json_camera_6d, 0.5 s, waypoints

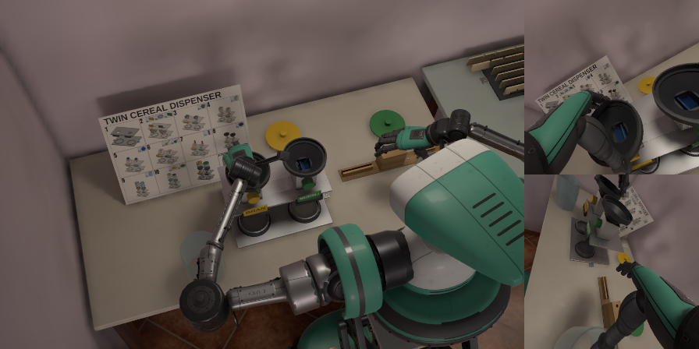R 398 -39 1741, 3 52 86, -95 -25 18, 96, tips 15 -30 113, 22 123 113, 4 124 115, -13 124 110, -29 118 91. L -32 -14 1675, 14 42 89, 33 83 -45, 96, tips 15 19 120, 21 -110 122, 4 -111 123, -12 -108 121, -28 -101 104. Base. Camera 2464, -2 -50 -86
{"right": {"position": [0.398, -0.039, 1.741], "rotation": [-0.314, 0.817, -0.484, -0.949, -0.255, 0.185], "gripper": 0.096, "thumb": [0.015, -0.030, 0.113], "index": [0.022, 0.123, 0.113], "middle": [0.004, 0.124, 0.115], "ring": [-0.013, 0.124, 0.110], "little": [-0.029, 0.118, 0.091]}, "left": {"position": [-0.032, -0.014, 1.675], "rotation": [0.933, -0.358, 0.019, 0.328, 0.832, -0.448], "gripper": 0.096, "thumb": [0.015, 0.019, 0.120], "index": [0.021, -0.110, 0.122], "middle": [0.004, -0.111, 0.123], "ring": [-0.012, -0.108, 0.121], "little": [-0.028, -0.101, 0.104]}, "base": [0.000, 0.000, 0.000]}

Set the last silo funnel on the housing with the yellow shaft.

{"right": {"position": [0.398, -0.039, 1.741], "rotation": [-0.314, 0.817, -0.484, -0.949, -0.255, 0.185], "gripper": 0.096, "thumb": [0.015, -0.030, 0.113], "index": [0.022, 0.123, 0.113], "middle": [0.004, 0.124, 0.115], "ring": [-0.013, 0.123, 0.110], "little": [-0.029, 0.120, 0.090]}, "left": {"position": [-0.033, -0.014, 1.675], "rotation": [0.933, -0.360, 0.018, 0.328, 0.829, -0.453], "gripper": 0.096, "thumb": [0.012, 0.005, 0.123], "index": [0.018, -0.100, 0.126], "middle": [0.006, -0.104, 0.124], "ring": [-0.011, -0.100, 0.123], "little": [-0.028, -0.101, 0.104]}, "base": [0.000, 0.000, 0.000]}
